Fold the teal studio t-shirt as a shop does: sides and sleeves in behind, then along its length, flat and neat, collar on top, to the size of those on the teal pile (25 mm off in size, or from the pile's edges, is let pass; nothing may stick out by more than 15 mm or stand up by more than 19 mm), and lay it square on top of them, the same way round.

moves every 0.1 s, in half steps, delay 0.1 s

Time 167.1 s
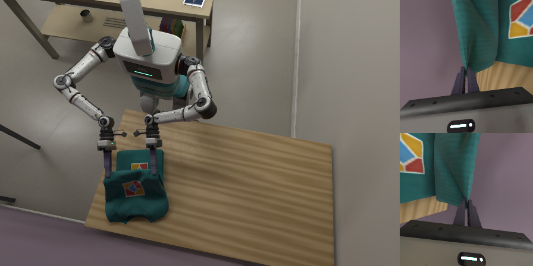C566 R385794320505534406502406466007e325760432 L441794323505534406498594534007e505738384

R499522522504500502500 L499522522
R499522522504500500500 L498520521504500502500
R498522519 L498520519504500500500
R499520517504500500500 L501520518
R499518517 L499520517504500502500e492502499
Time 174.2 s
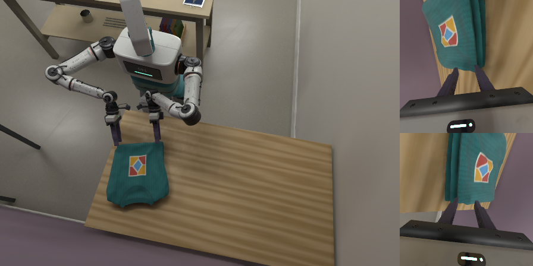C566 R381823374504568427504427432049e309762448 L438823377504569427497573569049e487746381

R497468497509500500500 L506468496509500500500
R497466492508500501504 L505466493507500499504
R495464487506500501500 L506464487506500501500
R495464482506500501504 L506464481508500501504
R494462473506500501500 L509464475508500501500
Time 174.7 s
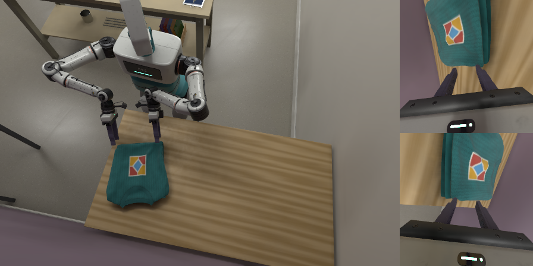C566 R380813372504574433504433426061e310755448 L440813375503574433496567574061e497738383

R494464469508500501504 L509462469506500501505
R494466465508500501500 L511464465506500501500
R494468463508500501505 L510468463506500501504
R495470461507500499500 L510472463506500501500
R494476463507500499500 L510476463509500500500
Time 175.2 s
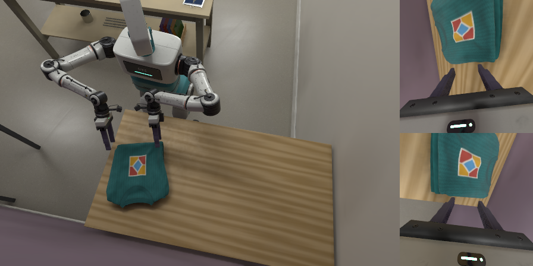C566 R378803363503579439504439421070e313748445 L443803366503579439496561579070e510734387

R494480463506500501500 L510482463507498499500
R495484461506500502504e519484482 L508484462504498500505
R495486461504500500500 L508486462504500502500
R497488462504500500500 L508486462504500502500
R497490462504500500500 L506490461504500500500
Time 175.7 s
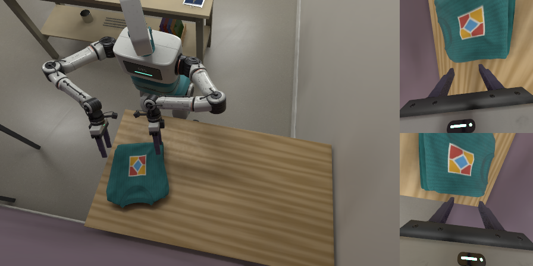C566 R377799353503583444504444417074e318744440 L445799357503583444495556582075e517734389

R496492463504500502504 L505492463504500500503e507496505
R498492464504500502500 L505492463504500500500
R500492465504500500500 L506492466504500502500
R499496467 L505496467504500502500
R498498469502500501500 L505498469
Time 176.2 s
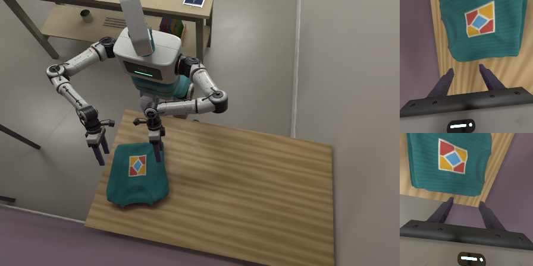C566 R377796342503586448505448415078e325744434 L447796346503585448495552585078e519735390

R499498473502502501500 L503498473503500499500
R499500478502502501503 L503500477503500499503
R499500487 L501500487502500501500
R500500496500500500500
hold
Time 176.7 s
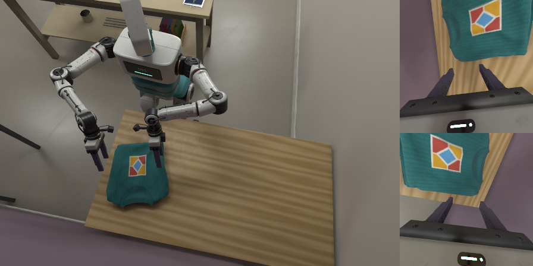C566 R376796336502587450504450414081e330745430 L447796340503587450495550587078e519736390

hold
hold
hold
R503502508502500501497 L497502507
R505504518503500499500 L493506517502500501497
R507508525504500500500e492492508 L487508525504500500500
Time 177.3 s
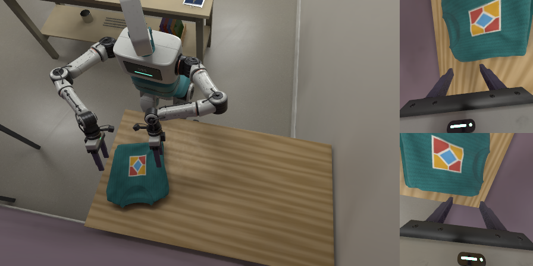C566 R377796337502587450505450413081e330745430 L447796341503587450495550587081e519736390

R509510530506500501500 L485510530506500501500
R512512538506500501500 L484514537507500499500
R514516543509500500495 L482518542509500500500
R514520548511500500500 L478520545511500500496
R517524551511500500500 L479522548511500500493
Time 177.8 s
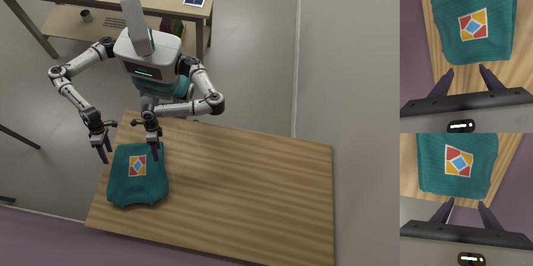C566 R380800347502590456505456410073e327744432 L442800351503590456495544590074e516736388

R517526551511500500500 L479524550511500500500
R514528552513500501494 L478528551513500501497e481500494
R515532550513500501500 L479532548513500501500
R514534548513500499497e501504498 L481534544513500501497
R514536543513500499500e501502498 L482536542513500501500
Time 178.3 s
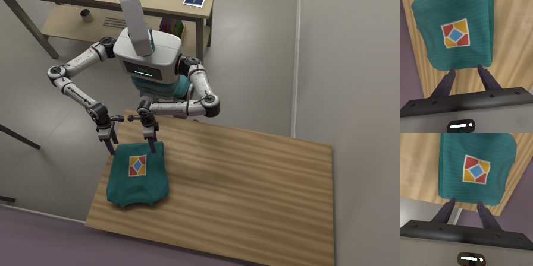C566 R384808362501594466505466406064e326745433 L436808364502594466495534594065e510736386

R512536538513500501497 L483536539513500501497
R511538535514498502500 L486538533513502501500
R508538527515500500497 L489538526513500501497
R504538521513500499500 L494538519513500501500
R502536516511500500500 L495536515513500501500
